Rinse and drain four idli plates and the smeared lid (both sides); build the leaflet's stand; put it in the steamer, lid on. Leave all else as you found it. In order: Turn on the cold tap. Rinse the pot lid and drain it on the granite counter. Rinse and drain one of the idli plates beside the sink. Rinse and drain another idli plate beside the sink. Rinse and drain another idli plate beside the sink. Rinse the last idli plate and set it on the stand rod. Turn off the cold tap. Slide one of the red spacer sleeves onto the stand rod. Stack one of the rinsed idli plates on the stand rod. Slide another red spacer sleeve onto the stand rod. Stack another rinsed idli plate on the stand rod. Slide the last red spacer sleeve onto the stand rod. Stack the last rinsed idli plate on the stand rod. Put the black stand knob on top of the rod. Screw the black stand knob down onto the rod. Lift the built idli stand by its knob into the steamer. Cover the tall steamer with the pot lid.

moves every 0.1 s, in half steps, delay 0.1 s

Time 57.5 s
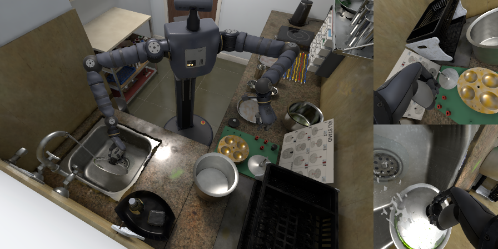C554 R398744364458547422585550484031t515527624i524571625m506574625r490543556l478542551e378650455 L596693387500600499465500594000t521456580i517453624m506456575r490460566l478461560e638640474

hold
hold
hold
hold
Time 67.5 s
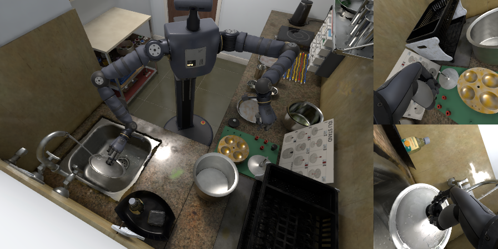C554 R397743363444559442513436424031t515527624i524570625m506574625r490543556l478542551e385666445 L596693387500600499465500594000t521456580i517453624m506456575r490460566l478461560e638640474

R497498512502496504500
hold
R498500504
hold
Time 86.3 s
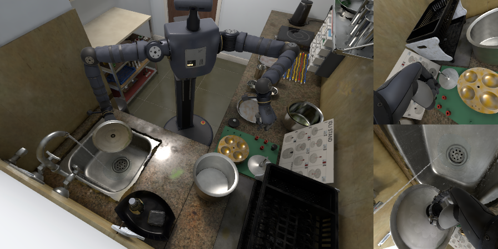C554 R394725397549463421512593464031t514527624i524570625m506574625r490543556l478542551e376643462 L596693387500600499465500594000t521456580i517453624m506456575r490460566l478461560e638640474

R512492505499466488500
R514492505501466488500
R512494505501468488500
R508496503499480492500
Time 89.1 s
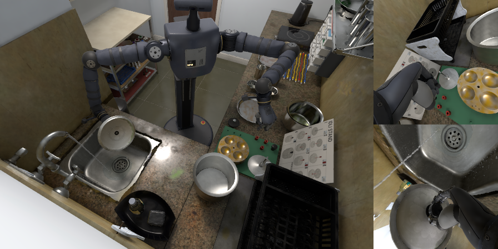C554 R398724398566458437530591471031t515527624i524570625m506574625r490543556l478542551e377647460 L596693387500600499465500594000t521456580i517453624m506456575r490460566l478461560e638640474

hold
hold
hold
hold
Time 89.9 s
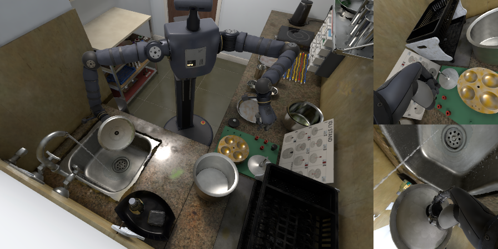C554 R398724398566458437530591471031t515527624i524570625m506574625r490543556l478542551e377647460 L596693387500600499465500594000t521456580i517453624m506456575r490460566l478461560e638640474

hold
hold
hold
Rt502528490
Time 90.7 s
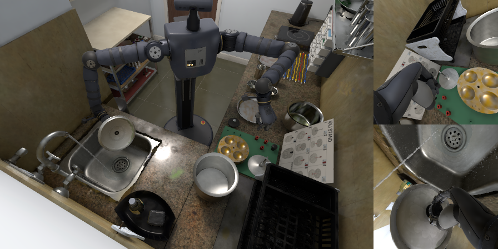C554 R398724398566458437530591471031t514527624i524570625m506574625r490543556l478542551e377647460 L596693387500600499465500594000t521456580i517453624m506456575r490460566l478461560e638640474

hold
hold
hold
hold
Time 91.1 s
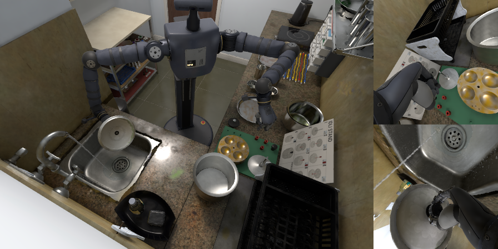C554 R398724398566458437530591471031t514527624i524570625m506574625r490543556l478542551e377647460 L596693387500600499465500594000t521456580i517453624m506456575r490460566l478461560e638640474

hold
hold
hold
hold
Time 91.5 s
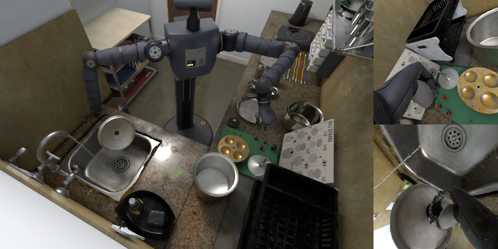C554 R398724398566458437530591471031t514527624i524570625m506574625r490543556l478542551e377647460 L596693387500600499465500594000t521456580i517453624m506456575r490460566l478461560e638640474

hold
Rt504528490
hold
hold
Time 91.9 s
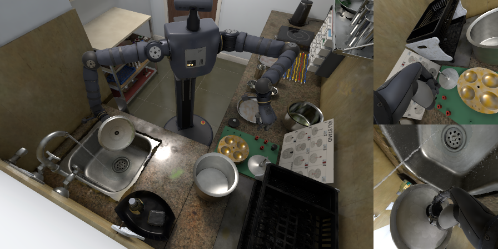C554 R398724398566458437530591471031t515527624i524570625m506574625r490543556l478542551e377647460 L596693387500600499465500594000t521456580i517453624m506456575r490460566l478461560e638640474

hold
hold
hold
hold
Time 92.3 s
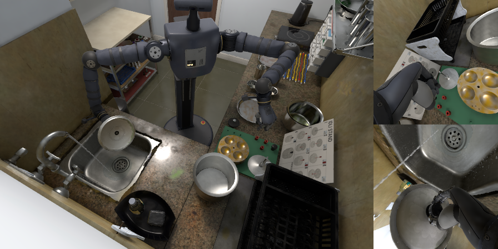C554 R398724398566458437530591471031t515527624i524570625m506574625r490543556l478542551e377647460 L596693387500600499465500594000t521456580i517453624m506456575r490460566l478461560e638640474

hold
hold
hold
hold
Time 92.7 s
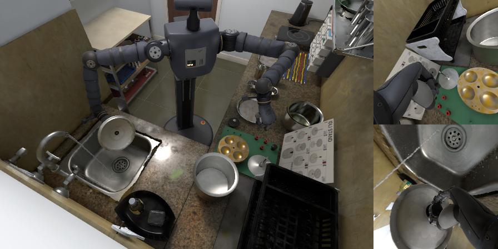C554 R398724398566458437530591471031t515527624i524570625m506574625r490543556l478542551e377647460 L596693387500600499465500594000t521456580i517453624m506456575r490460566l478461560e638640474

hold
hold
hold
hold
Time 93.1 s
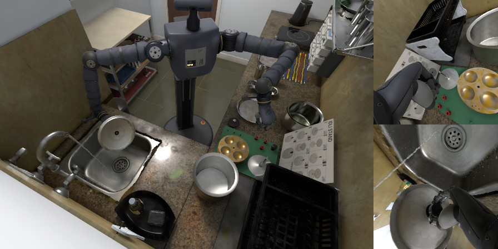C554 R398724398566458437530591471031t515527624i524570625m506574625r490543556l478542551e377647460 L596693387500600499465500594000t521456580i517453624m506456575r490460566l478461560e638640474

hold
hold
hold
hold
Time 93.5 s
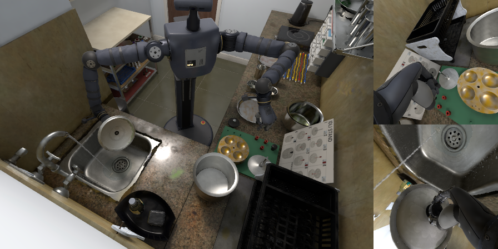C554 R398724398566458437530591471031t515527624i524570625m506574625r490543556l478542551e377647460 L596693387500600499465500594000t521456580i517453624m506456575r490460566l478461560e638640474

hold
hold
hold
hold
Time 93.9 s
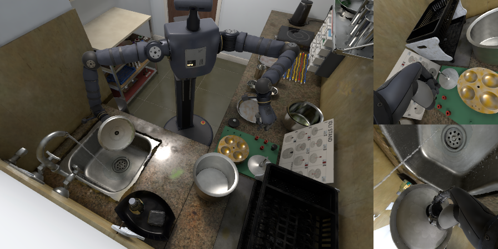C554 R398724398566458437530591471031t515527624i524570625m506574625r490543556l478542551e377647460 L596693387500600499465500594000t521456580i517453624m506456575r490460566l478461560e638640474

hold
hold
hold
hold
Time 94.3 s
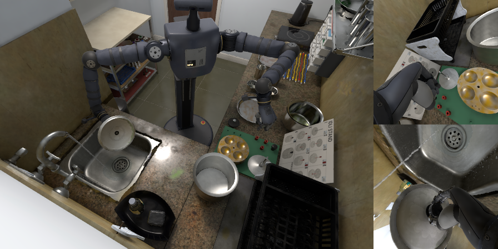C554 R398724398566458437530591471031t515527624i524570625m506574625r490543556l478542551e377647460 L596693387500600499465500594000t521456580i517453624m506456575r490460566l478461560e638640474

hold
hold
hold
hold
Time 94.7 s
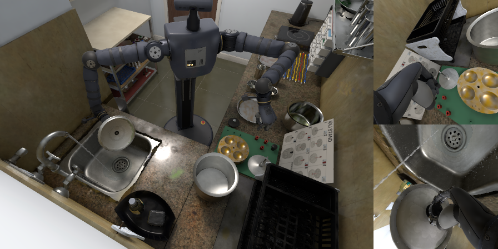C554 R398724398566458437530591471031t515527624i524570625m506574625r490543556l478542551e377647460 L596693387500600499465500594000t521456580i517453624m506456575r490460566l478461560e638640474

hold
hold
hold
hold
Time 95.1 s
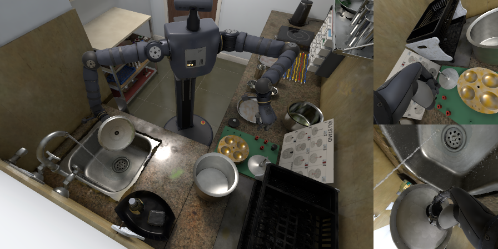C554 R398724398566458437530591471031t515527624i524570625m506574625r490543556l478542551e377647460 L596693387500600499465500594000t521456580i517453624m506456575r490460566l478461560e638640474

hold
hold
Rt505528490
hold
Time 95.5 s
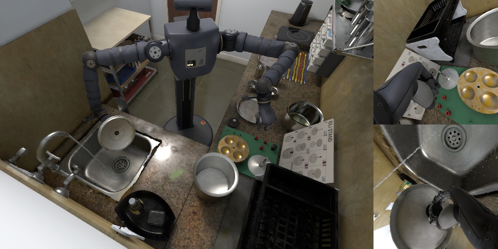C554 R398724398566458437530591471031t515527624i524570625m506574625r490543556l478542551e377647460 L596693387500600499465500594000t521456580i517453624m506456575r490460566l478461560e638640474

hold
hold
hold
hold
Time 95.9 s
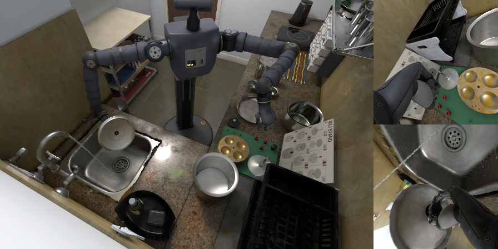C554 R398724398566458437530591471031t517527624i524571625m506574625r490543556l478542551e377647460 L596693387500600499465500594000t521456580i517453624m506456575r490460566l478461560e638640474

hold
hold
Rt502528490
hold
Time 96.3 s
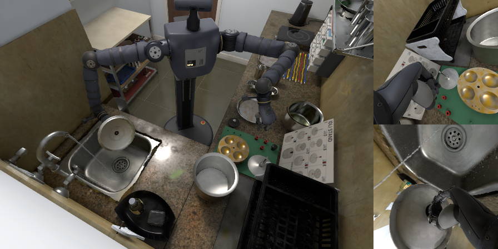C554 R398724398566458437530591471031t517527624i524570625m506574625r490543556l478542551e377647460 L596693387500600499465500594000t521456580i517453624m506456575r490460566l478461560e638640474

hold
hold
hold
hold
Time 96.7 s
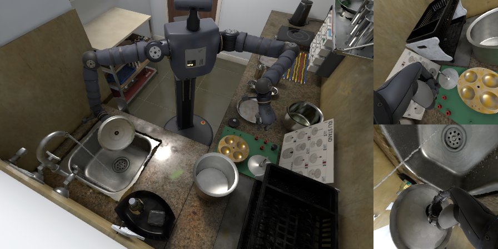C554 R398724398566458437530591471031t516527624i524570625m506574625r490543556l478542551e377647460 L596693387500600499465500594000t521456580i517453624m506456575r490460566l478461560e638640474

hold
hold
hold
hold
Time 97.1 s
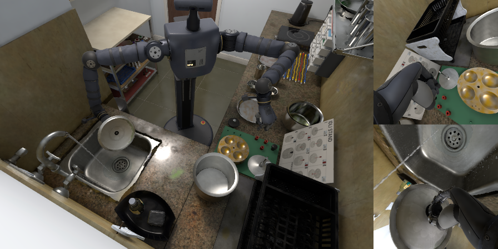C554 R398724398566458437530591471031t516527624i524570625m506574625r490543556l478542551e377647460 L596693387500600499465500594000t521456580i517453624m506456575r490460566l478461560e638640474

hold
hold
Rt501528490
hold
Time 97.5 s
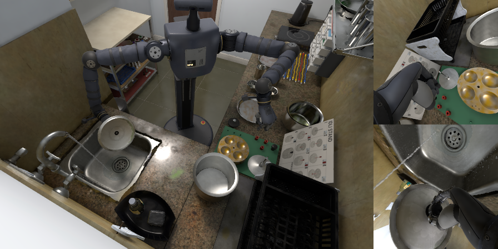C554 R398724398566458437530591471031t516527624i524570625m506574625r490543556l478542551e377647460 L596693387500600499465500594000t521456580i517453624m506456575r490460566l478461560e638640474

hold
hold
hold
hold
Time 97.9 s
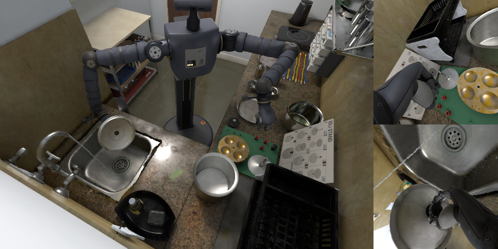C554 R398724398566458437530591471031t515527624i524570625m506574625r490543556l478542551e377647460 L596693387500600499465500594000t521456580i517453624m506456575r490460566l478461560e638640474

R501498492507504485500
R501498484514508471500
R501498480516508467500
R501500480516508469500
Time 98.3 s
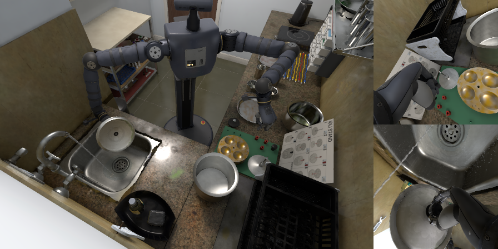C554 R397723395556453431544587476031t515527624i524570625m506574625r490543556l478542551e377650459 L596693387500600499465500594000t521456580i517453624m506456575r490460566l478461560e638640474

R501500480516510467500
R498498478516510467500
R498498476516510469500
R500498476516510469500
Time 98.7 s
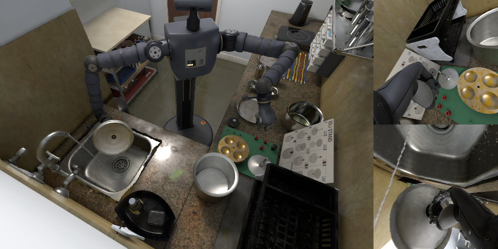C554 R397723390539451422562577483031t515527624i524570625m506574625r490543556l478542551e378653457 L596693387500600499465500594000t521456580i517453624m506456575r490460566l478461560e638640474

R500498476516510469500
R500500474516510469500
R500500474516510467500
R500500478514510467500
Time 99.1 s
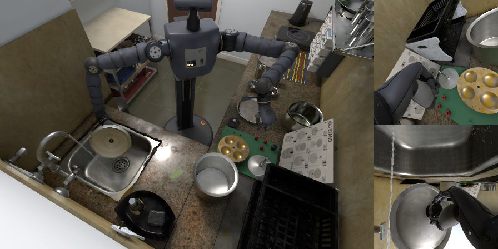C554 R396724384521454414577562486031t515527624i524570625m506574625r490543556l478542551e378655456 L596693387500600499465500594000t521456580i517453624m506456575r490460566l478461560e638640474

R501500480512508465500
R501502480510506465500
R501502482510506465500
R501502484508508465500
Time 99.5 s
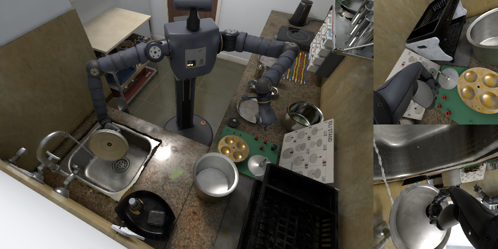C554 R395724380505458410590541486031t515527624i524570625m506574625r490543556l478542551e379658455 L596693387500600499465500594000t521456580i517453624m506456575r490460566l478461560e638640474

R503504484507508463500e509518483
R503504484505506464500
R503502484505506464500
R503504486506506466500
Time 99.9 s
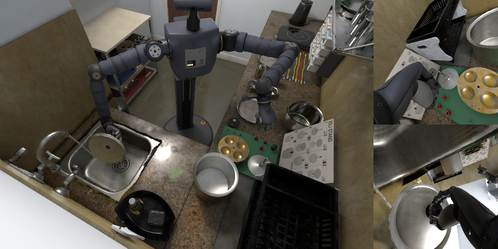C554 R395725376489463408597517482031t515527624i524570625m506574625r490543556l478542551e381662452 L596693387500600499465500594000t521456580i517453624m506456575r490460566l478461560e638640474

R504506478498502470500
R506508470492496476500
R505510464490492479500
R503510464488490479500
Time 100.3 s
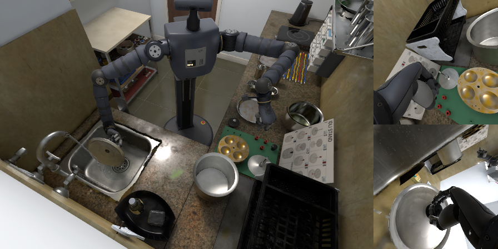C554 R395727370484463408599497484031t515527624i524570625m506574625r490543556l478542551e385670448 L596693387500600499465500594000t521456580i517453624m506456575r490460566l478461560e638640474

R504508468489492481500
R502506476493494484500
R499502486495496490500
R498500494
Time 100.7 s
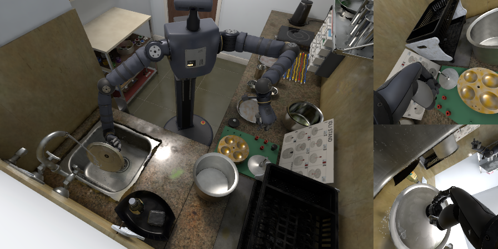C554 R396729365484460410598484490031t515527624i524570625m506574625r490543556l478542551e390679444 L596693387500600499465500594000t521456580i517453624m506456575r490460566l478461560e638640474

R494500498
R494500500
R492500501
R492498501
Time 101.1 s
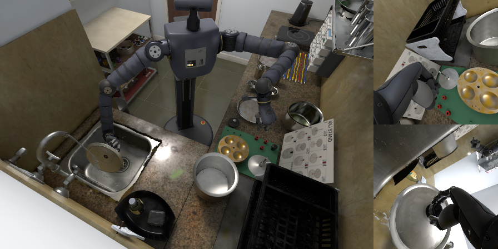C554 R394729364484459410598484490031t515527624i524570625m506574625r490543556l478542551e391680444 L596693387500600499465500594000t521456580i517453624m506456575r490460566l478461560e638640474

R494498500
R494498500
R492500501
R492500501500500502500
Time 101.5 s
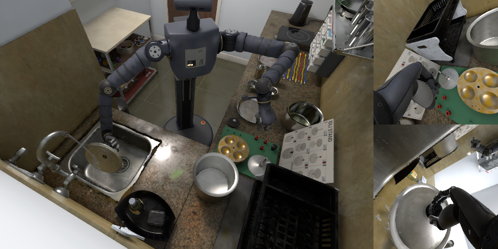C554 R393729364484459410598484490031t515527624i524570625m506574625r490543556l478542551e391681444 L596693387500600499465500594000t521456580i517453624m506456575r490460566l478461560e638640474

R492500501
R494498500
R494498500
R492498501
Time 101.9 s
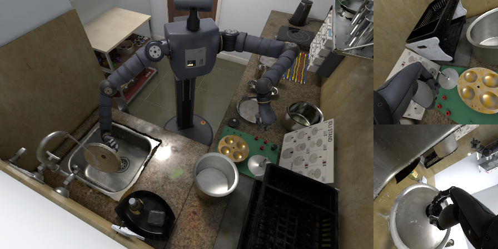C554 R391729364485459410598485490031t515527624i524570625m506574625r490543556l478542551e391681444 L596693387500600499465500594000t521456580i517453624m506456575r490460566l478461560e638640474

R492500501
R494500500500502500500
R494500500
R494500500
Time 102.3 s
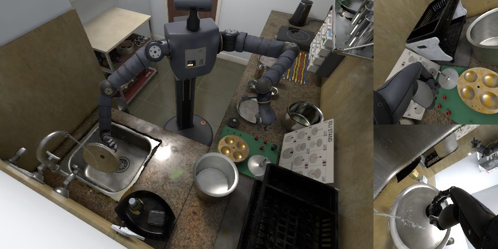C554 R390729364484459410598485489031t515527624i524570625m506574625r490543556l478542551e391681444 L596693387500600499465500594000t521456580i517453624m506456575r490460566l478461560e638640474

R494500500500500502500
R494498500
R492498501
R492500501
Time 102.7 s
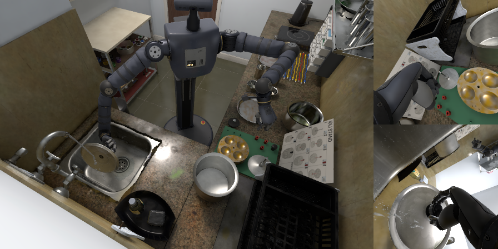C554 R388729364484460410598486489031t515527624i524570625m506574625r490543556l478542551e392682444 L596693387500600499465500594000t521456580i517453624m506456575r490460566l478461560e638640474

R494500500
R494498500
R494498500
R494500500
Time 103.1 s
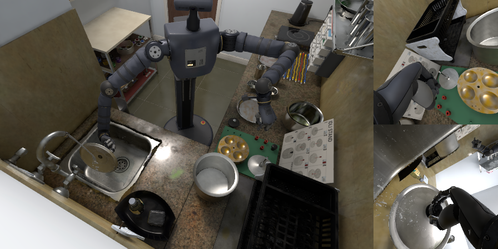C554 R387729364484460410598486489031t515527624i524570625m506574625r490543556l478542551e392683445 L596693387500600499465500594000t521456580i517453624m506456575r490460566l478461560e638640474

R492500499
R492498499500500502500
R492498501
hold
